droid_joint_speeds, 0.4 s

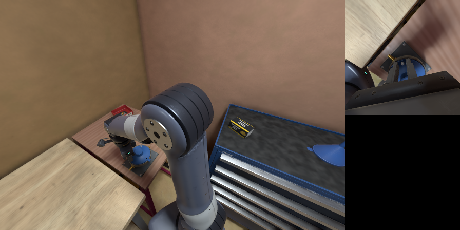R joints -29 22 96 0 61 -69, 406 189 68, 1 0 -100, 99 14 1, 22. Torso joints 476. Base. Camera 19 121 612, 71 -30 -64, -39 -92 0

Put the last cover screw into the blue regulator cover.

[0.03, -0.10, -0.12, 0.00, 0.22, 0.01, 0.80, 0.000, 0.000, 0.000, 0.000]
